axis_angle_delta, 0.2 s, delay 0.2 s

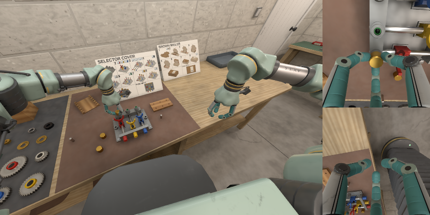R 370 -344 991, 0 0 -100, -88 47 0, 24, tips 0 -20 147, 17 10 147, -17 10 147. L 573 147 894, -1 0 -100, -70 -71 1, 22, tips 0 19 146, 16 -12 146, -15 -10 146. Base. Head -12 46. Camera 104 -19 1378, 67 -15 -72, -21 -98 0

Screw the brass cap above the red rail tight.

right position: 0.1 -0.1 -0.1; gripper: 2.4; thumb: 0.0 0.0 0.0; index: 0.0 0.0 0.0; middle: 0.0 0.0 0.0
left position: 0.1 -0.1 0.0; rotation: 0.16 0.15 0.98 0.3; gripper: 0.0; thumb: 0.0 -1.0 -0.5; index: -1.2 1.1 -0.8; middle: 1.6 0.1 -0.8
base: 0.0 0.0 -0.1
